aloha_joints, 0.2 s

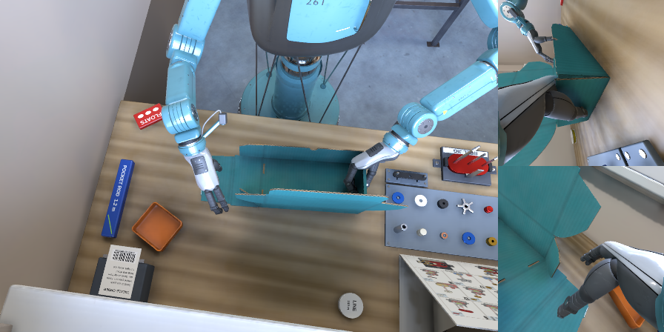R joints 14 26 8 108 40 -69 4, 518 -318 63, 13 26 -96, 99 2 14, 96, tips 15 -11 123, 21 104 125, 4 105 125. L joints 72 36 -96 96 28 -21 -11, 552 56 29, 66 -4 -75, 2 100 -3, 4, tips 13 -48 124, 22 -65 124, 5 -69 124. Torso joints 268. Base. Camera 785 -275 969, -33 4 -94, 11 99 0
[1.249, 0.628, -1.678, 1.677, 0.492, -0.366, -0.198, 0.04, 0.013, -0.048, 0.124, 0.022, -0.065, 0.124, 0.005, -0.069, 0.124, 0.240, 0.449, 0.146, 1.887, 0.704, -1.212, 0.066, 1.00, 0.015, -0.011, 0.123, 0.021, 0.104, 0.125, 0.004, 0.105, 0.125, 0.268, 0.000, 0.000, 0.000]

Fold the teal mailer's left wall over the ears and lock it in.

[1.236, 0.630, -1.673, 1.668, 0.472, -0.359, -0.202, 0.00, 0.018, -0.076, 0.109, 0.020, -0.048, 0.119, 0.005, -0.066, 0.123, 0.220, 0.343, 0.140, 1.894, 0.601, -1.144, 0.163, 0.80, 0.015, 0.002, 0.124, 0.021, 0.091, 0.125, 0.004, 0.093, 0.125, 0.268, 0.000, 0.000, 0.000]
